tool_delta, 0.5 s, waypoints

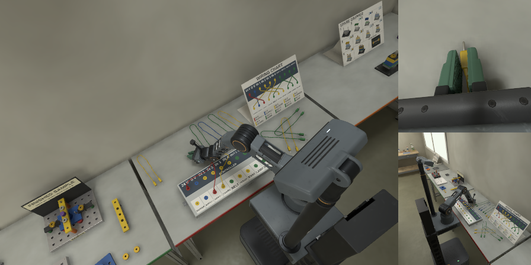R -222 1265 740, -81 53 25, 30 0 95, 12. Base. Camera 1287, -11 81 58, 99 13 0

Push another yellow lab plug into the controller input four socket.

R622495398530508505488 B500500500
